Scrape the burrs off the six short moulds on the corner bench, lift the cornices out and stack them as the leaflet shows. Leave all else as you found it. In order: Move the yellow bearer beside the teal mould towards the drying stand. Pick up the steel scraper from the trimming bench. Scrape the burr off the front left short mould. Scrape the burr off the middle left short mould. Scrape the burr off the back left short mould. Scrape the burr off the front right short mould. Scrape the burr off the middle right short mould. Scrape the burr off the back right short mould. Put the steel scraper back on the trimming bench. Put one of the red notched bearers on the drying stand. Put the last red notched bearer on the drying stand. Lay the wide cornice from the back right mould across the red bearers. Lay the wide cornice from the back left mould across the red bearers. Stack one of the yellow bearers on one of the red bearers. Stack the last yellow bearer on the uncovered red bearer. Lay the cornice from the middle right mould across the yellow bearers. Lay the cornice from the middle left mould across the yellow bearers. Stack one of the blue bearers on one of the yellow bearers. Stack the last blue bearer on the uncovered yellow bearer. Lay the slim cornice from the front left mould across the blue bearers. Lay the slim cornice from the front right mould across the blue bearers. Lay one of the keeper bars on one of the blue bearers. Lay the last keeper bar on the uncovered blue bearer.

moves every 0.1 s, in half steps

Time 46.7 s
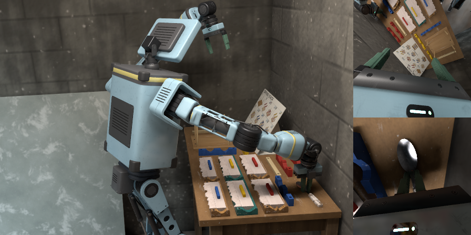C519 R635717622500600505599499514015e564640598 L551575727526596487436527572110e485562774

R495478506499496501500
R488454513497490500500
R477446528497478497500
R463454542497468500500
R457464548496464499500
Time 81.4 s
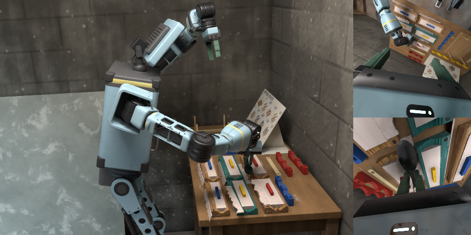C519 R578699659502593536400499508015e519644589 L541575675516596476482527595110e507562750

R524536504
R507534490497502497500
R501518479492500500500e501494496
R501504473483500500500e509482503
R501502479473500502500
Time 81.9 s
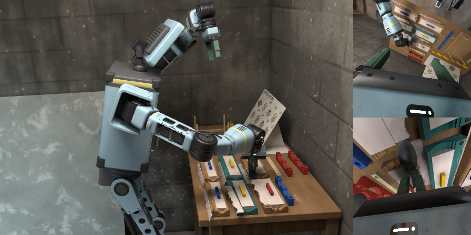C519 R581705657503595531400500508015e520645592 L540575675516596476482527595110e507562750

R502506474465500502500
R502508469462500502500
R503506462468500502500
R506506453479500499500
R504510452487502499500
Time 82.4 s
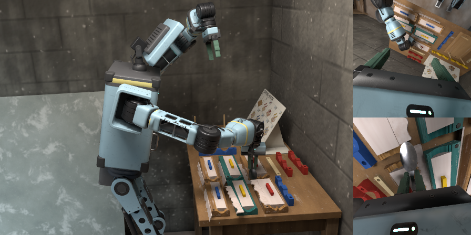C519 R582704656500600510400500508015e524641599 L540575676516596475482527594110e507562750

hold
hold
R500496503
hold
hold
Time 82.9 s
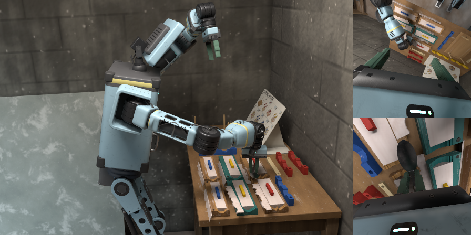C519 R582706650501600505400500509015e524641597 L540574675516596476482527595110e507562750

R501508501513500501500
R503512503525498499500
R500506500532500498500
R500496500532500498500
R499494501531500499500
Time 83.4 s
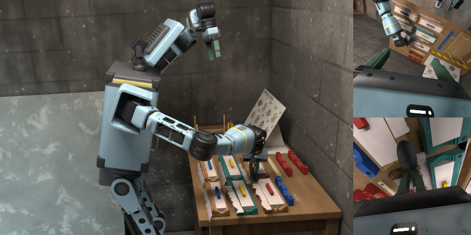C519 R582707650502596526400500508015e519645591 L541575675516596476482527595110e507562750

R499496504528500499500
R499498501518500498500
R500500497
R500498492
R498500487
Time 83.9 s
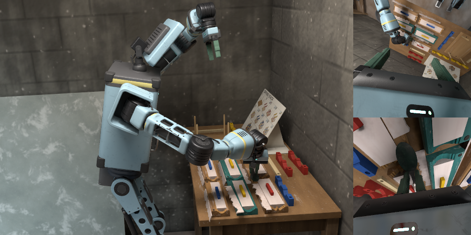C519 R582706650503592539400500508015e516647587 L541575675516596476482527595110e507562750

R492500485
R484500482
R480500481e487492473
R480500484
R484498499
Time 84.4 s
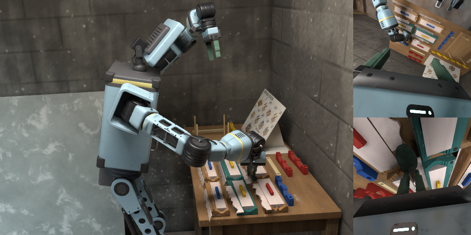C519 R578706645503592539400500508015e513646582 L541575675516596476482527595110e507562750

R491492516
R495480523
R498470517
R505466491501498499500
R514466461506496497500
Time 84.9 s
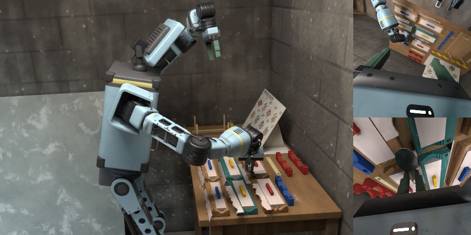C519 R577700648503592539400500508015e513644581 L541575675516596476482527595110e507562750

R523474429507494496500
R530484407508494494500
R533490399510492493500
R535494396510492493500
R535498396510492493500e494490489
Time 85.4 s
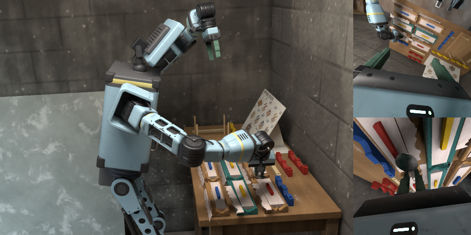C519 R585696623506588546400506501015e509642575 L541575675516596476482527595110e507562750

R533500399508492494500
R533500401507492493500
R530506410507494493500
R519522433507496496500
R507538457
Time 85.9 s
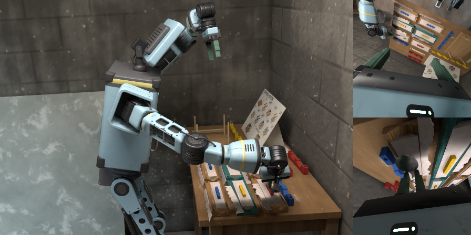C519 R592698598507584554401512495015e512641578 L541575675516596476482527595110e507562750

R492538476500498500500
R478528485
R471514489
R469504495
R466500498
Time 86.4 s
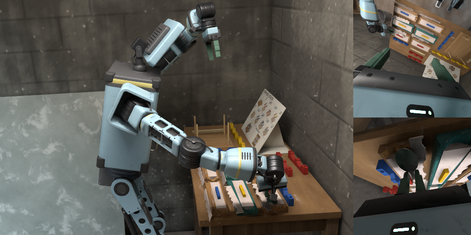C519 R586704594507584553401512495015e508644574 L540575675516596476482527595110e507562750

R462500497500500503500
R443500496499500507500e455490457
R421500494499500513500e443484449
R413500493500500514500e442484451
R421500494500500514500
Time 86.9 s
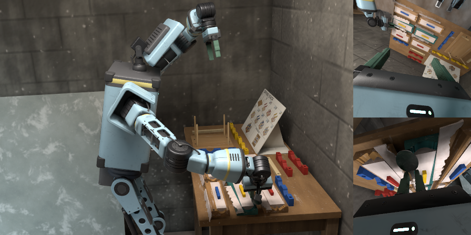C519 R570704593502585553400505495015e494641562 L541575675516596476482527595110e507562750

R438500496500498511500
R456498497
R460502498
R469502498
R480500498
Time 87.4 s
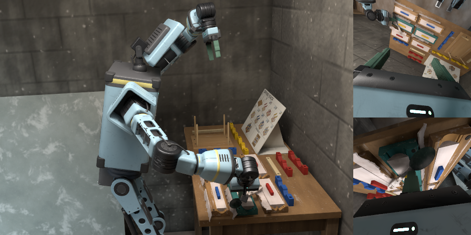C519 R557704592497585553400500495000e484639556 L540575675516596476482527595110e507562750

hold
hold
R501498501500502500500
R507490504493508499500
R516482509486518500538
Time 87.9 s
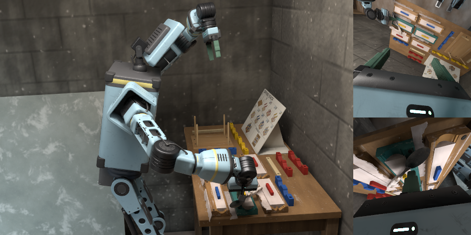C519 R557703593499586551400500497000e483638556 L541575675516596476482527595110e507562750

R522482515480524501500
R523490516479528502500
R523494516479530502500
R523494516477530503500
R523494516477530503500
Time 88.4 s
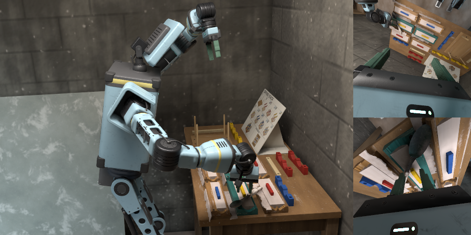C519 R563700597508594533403500523038e486636556 L541575675516596476482527595110e507562750

R523496516478530506500
R523498516479530508500
R522498518479530508500
R520498516479530510500
R520498516481530512500
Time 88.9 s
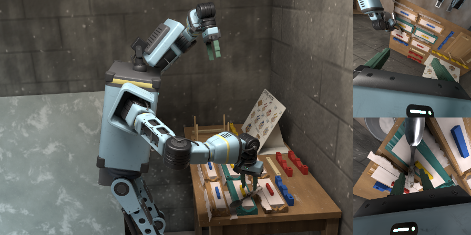C519 R569699601506599512413500550038e496638563 L541575675516596476482527595110e507562750

R520498516481530512500
R517498516481528512500
R515498517483526512500
R512498514488522510500
R507498507493512507500
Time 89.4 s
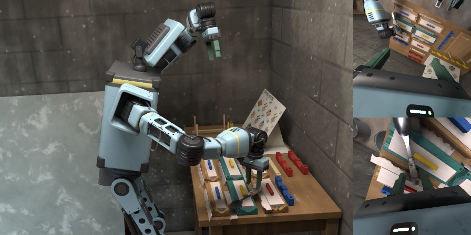C519 R573699606496600496429500571038e508639573 L541575675516596476482527595110e507562750

hold
hold
hold
hold
R499518501
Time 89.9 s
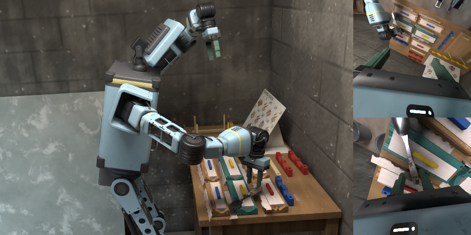C519 R574699606495600495430500572038e509639574 L540575675516596476482527595110e507562750

R499534501
R499540501
R500536500e500506503
R499532501
R500524500
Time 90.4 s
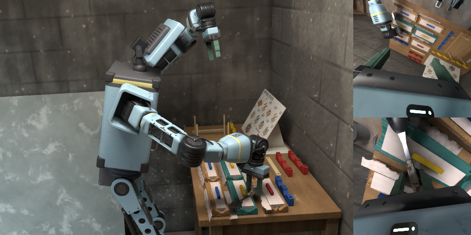C519 R573708606495600495430500572038e509642575 L541575675516596476482527595110e507562750

R500514500
hold
hold
R500500500500500500462
hold
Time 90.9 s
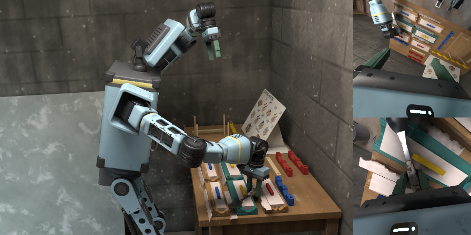C519 R573709606495600495430500572024e509643575 L541575675516596476482527595110e507562750

hold
hold
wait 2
R500478508501496499500
R503456520503492497500
R508444544507484493500
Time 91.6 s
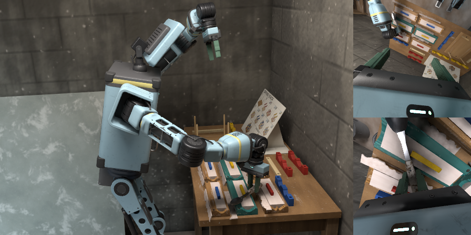C519 R574705608496600496428500569021e509641575 L541575675516596476482527595110e507562750

R510448570511476491500
R511458585514472491500
R512470589515470490500
R514480587515470490500
R511484587515470492500
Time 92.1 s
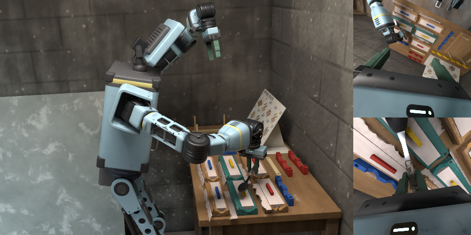C519 R577694630505600508412500548021e513641580 L541575675516596476482527595110e507562750

R511488587517470494500e522502532
R511492587518470492500
R510494589517470494500
R507496589517470497500
R508494585517472497500
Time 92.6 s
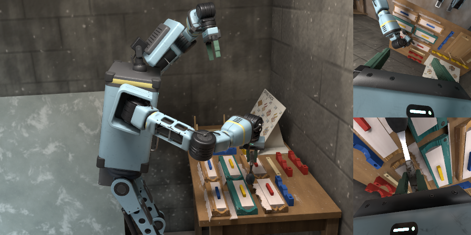C519 R580692654505597525402500521021e520643590 L541575675516596476482527595110e507562750

R508496576517474497500
R504498559513480498500
R502498538508488500500
R502498518506494500500
R500500506
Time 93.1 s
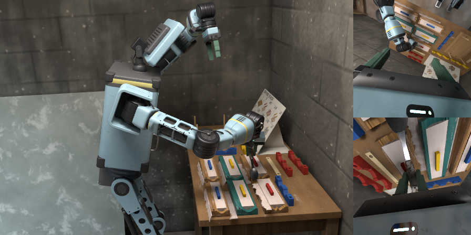C519 R582692668502593536400500505021e523645598 L541575675516596476482527595110e507562750

hold
hold
R503512497
R506522497
R503522497
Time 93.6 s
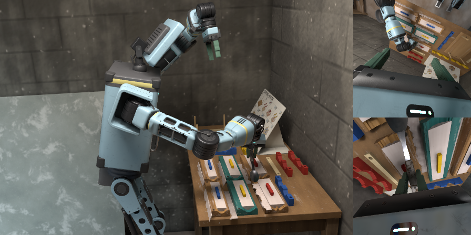C519 R582695668502593536400500505021e523646599 L541575675516596476482527595110e507562750

R501514496499500499500
R500506492
R500502489
R500500486
R497500486
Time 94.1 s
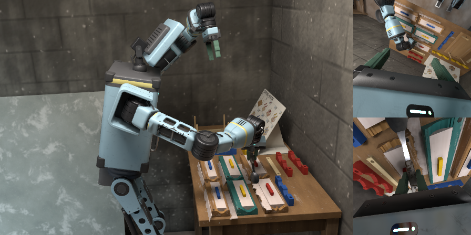C519 R582696665502594535400501505021e522647597 L541575675516596476482527595110e507562750

R491500483
R485500483e491494478
R481500482
R478498485501500501500
R483498500
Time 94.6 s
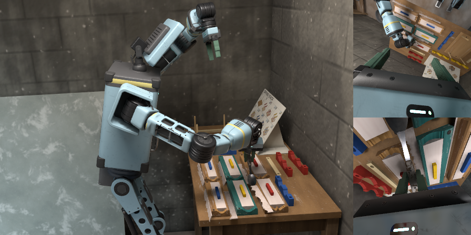C519 R578696661502593536400500505021e519646592 L541575675516596476482527595110e507562750

R489492517
R495478523
R499466516
R504460496500498500500
R511460471503498500500
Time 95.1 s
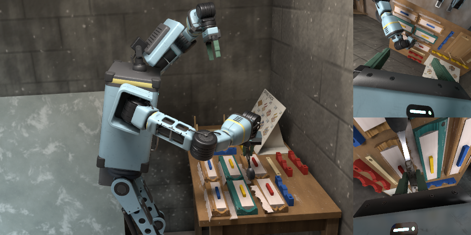C519 R577688663502593536400500504021e520644592 L541575675516596476482527595110e507562750

R520466439508496500500
R526476414511496500500
R530484402511496500500
R531492400511494500500
R531496400510494501500
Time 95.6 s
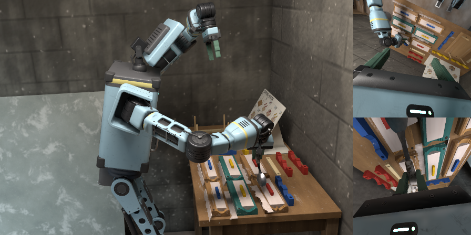C519 R584683639500589545400500500021e515642583 L541575675516596476482527595110e507562750

R530500402510496501500e492488482
R531502400511496500500e497486489
R530504402511494500500e506488500
R526504412510494501500
R521510426507496501500
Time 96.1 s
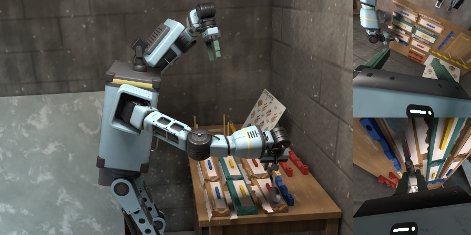C519 R592684613497584554400500495021e516639582 L541575675516596476482527595110e507562750

R511522447506498500500
R501534470
R484528485
R471512492
R469504495
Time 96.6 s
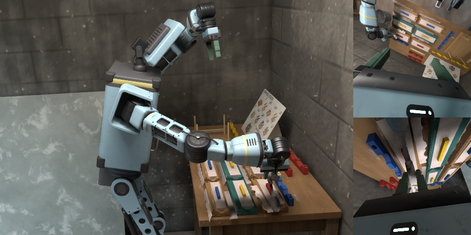C519 R588690606497583555400500495021e514641580 L541575675516596476482527595110e507562750

R472500498
R473500499
R476500499
R484500499
hold
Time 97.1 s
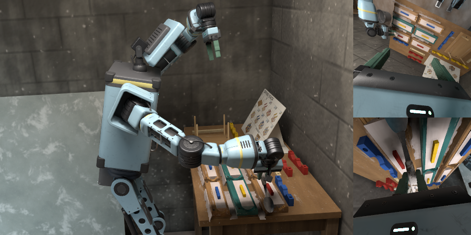C519 R583690606497583555400500495021e508642574 L540575675516596476482527595110e507562750

hold
hold
R496492493497510500500
R490486482494522500500
R484486474494532500500
R482492472494534500500e449486455
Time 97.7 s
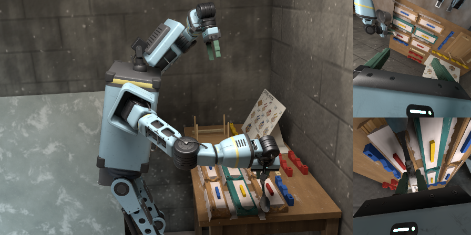C519 R581688603505585553400500509021e501641568 L541575675516596476482527595110e507562750

R481494471494534500500e452482457
R481496471496536502500
R481498471494536503500
R481498471494534503500
R481498471493534502500
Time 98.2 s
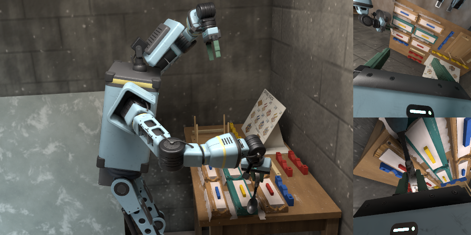C519 R575687595520588544409500542021e489637558 L541575675516596476482527595110e507562750

R481498471494536503500
R481498471494536503500
R479500469494536503500
R479500469495536506500
R478500471495534506500
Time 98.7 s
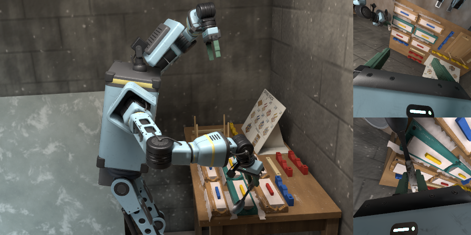C519 R570687587530591530429500570021e479632552 L541575675516596476482527595110e507562750

R478500471496534504500
R477500470496536504500
R478500468496536507500
R479500469496536507500
R478500471497536506500
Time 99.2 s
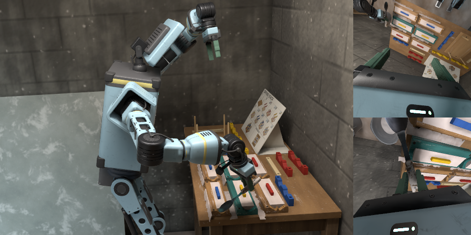C519 R564687579533593516456500590021e472627550 L540575675516596476482527595110e507562750

R477500470497534506500
R477500470497534506500
R475502471497536506500
R475502471499536507500
R477500472499536507500
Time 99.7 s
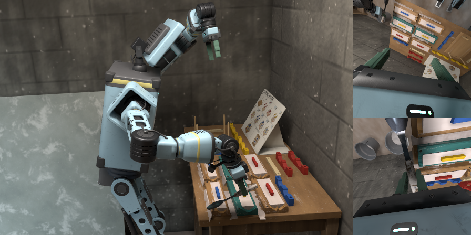C519 R557687571531595504488500599021e467623548 L541575675516596476482527595110e507562750

R475500471499536507500
R475500471499536507500
R475500471500534508500
R475500471502534507500
R475502471500536506500
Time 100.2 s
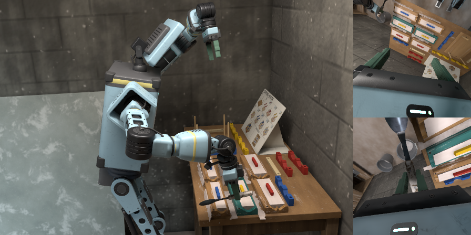C519 R550687563524597495522500598021e464620547 L541575675516596476482527595110e507562750

R475502474500536506500
R480500478502530507500
R484500482502524504500
R490500490501514501500
hold
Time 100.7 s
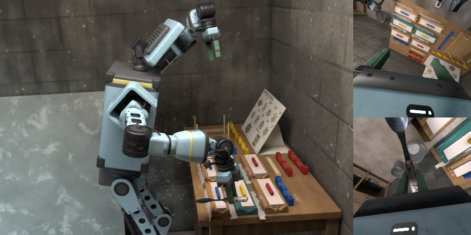C519 R545687558518598490546500589021e461618547 L541575675516596476482527595110e507562750

hold
hold
B502501504
B509505515
B518511530
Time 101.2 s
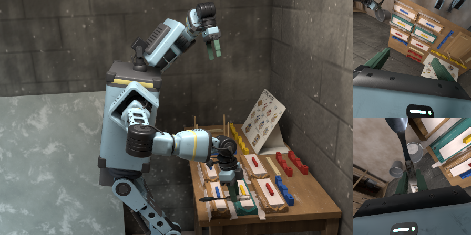C519 R550687562519598491543500590021e465618548 L542574679517596477479527594110e508562752

B526517545
B533523557
B537526564
B539527568
B539527569
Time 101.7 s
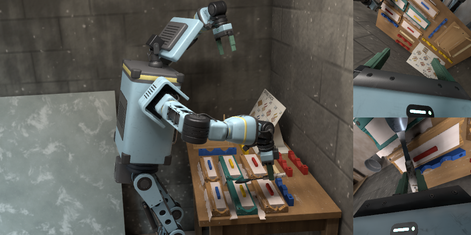C519 R596687605520598496521500598021e512618570 L561575718521596481458527587110e510562778

B536526566
B532522557
B526517546
B518512532
B509506516
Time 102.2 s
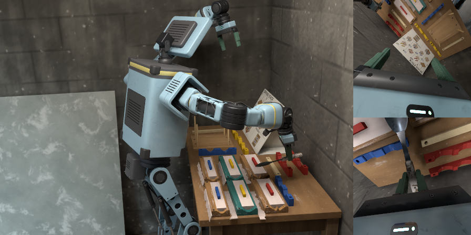C519 R622687646520598499504501600021e550618599 L569575750524596484443527578110e507562802

hold
hold
hold
hold
hold
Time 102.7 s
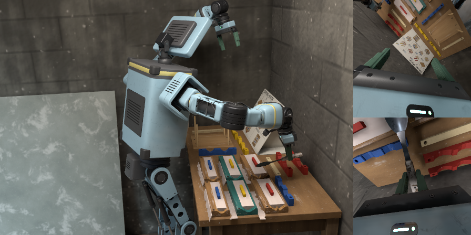C519 R622687645521598499503500600021e551618599 L568575749524596485443527578110e507562803

R501500501
hold
hold
hold
R501500499500502500500
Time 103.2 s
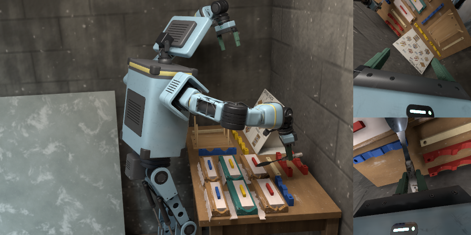C519 R622687645521598499503500600021e551618600 L568575749524596485443527578110e507562803

R504506487500512503500
R509512473500524506500
R512516464500532506500
R512518461500536506500
R513518460500536506500
